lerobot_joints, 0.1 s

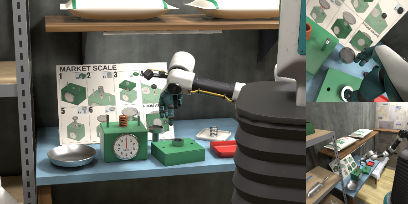R joints 3 25 98 -9 -84 65, 425 -444 135, 0 -1 -100, 46 -89 1, 67, tips 15 6 124, 24 88 126, 6 88 125, -10 40 64, -22 39 59. Torso joints 433. Base. Camera 62 1148 620, 24 -94 -26, -97 -25 1
{"j1.pos": 3.3, "j2.pos": 24.5, "j3.pos": 97.6, "j4.pos": -8.6, "j5.pos": -83.7, "j6.pos": 64.9, "grip.pos": 70, "thumb_x.pos": 14.5, "thumb_y.pos": 5.8, "thumb_z.pos": 124.3, "index_x.pos": 24.1, "index_y.pos": 87.6, "index_z.pos": 125.5, "middle_x.pos": 6.2, "middle_y.pos": 87.7, "middle_z.pos": 125.2, "ring_x.pos": -9.6, "ring_y.pos": 40.3, "ring_z.pos": 63.8, "little_x.pos": -21.5, "little_y.pos": 39.4, "little_z.pos": 59.0, "t1.pos": 432.9, "forward.pos": 0.0, "left.pos": 0.0, "turn_left.pos": 0.0}

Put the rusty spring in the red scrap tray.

{"j1.pos": 13.7, "j2.pos": 19.9, "j3.pos": 90.2, "j4.pos": -13.0, "j5.pos": -86.3, "j6.pos": 61.9, "grip.pos": 70, "thumb_x.pos": 14.7, "thumb_y.pos": 5.3, "thumb_z.pos": 124.2, "index_x.pos": 24.0, "index_y.pos": 87.7, "index_z.pos": 125.3, "middle_x.pos": 6.2, "middle_y.pos": 87.8, "middle_z.pos": 125.2, "ring_x.pos": -9.6, "ring_y.pos": 40.4, "ring_z.pos": 65.2, "little_x.pos": -21.3, "little_y.pos": 38.9, "little_z.pos": 59.7, "t1.pos": 432.9, "forward.pos": 0.0, "left.pos": 0.0, "turn_left.pos": 0.0}
